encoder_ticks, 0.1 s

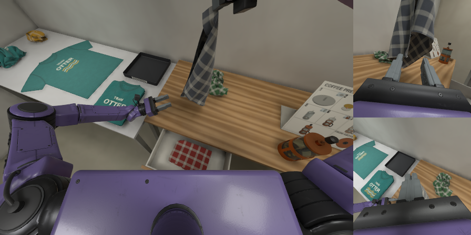R joints 142 48 76 108 73 73 25, 546 -114 1384, 77 28 -57, 35 -94 0, 2. L joints 83 47 53 99 74 -62 31, 490 48 1007, 28 -95 17, -96 -28 0, 44. Torso joints 824. Base. Head 0 62. Camera 115 0 1522, 47 0 -88, 0 -100 0
3663,2589,2913,3271,2883,2877,2331,2,2989,2585,2646,3175,2886,1346,2395,44,824,0,0,2048,2049,2754

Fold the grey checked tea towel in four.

3663,2589,2913,3271,2883,2877,2332,3,2989,2585,2646,3175,2886,1346,2395,44,824,0,0,2048,2049,2754
